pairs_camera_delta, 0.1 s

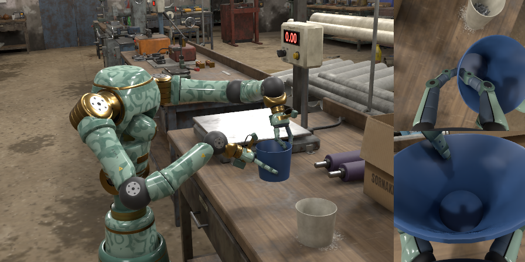R 205 94 1328, 90 35 25, 15 29 -94, 83, tips 0 -62 89, 0 62 89. L 252 44 1337, 21 97 -11, -84 12 -53, 0, tips 0 3 95, 0 -4 96. Camera 632, -5 -95 -30

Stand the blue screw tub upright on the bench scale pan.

R: position x=+0 y=+0 z=+0 thumb thumb_x=+0 thumb_y=+0 thumb_z=+0 index index_x=+0 index_y=+0 index_z=+0 | L: position x=+0 y=+0 z=+0 thumb thumb_x=+0 thumb_y=-23 thumb_z=-18 index index_x=+0 index_y=+31 index_z=-29
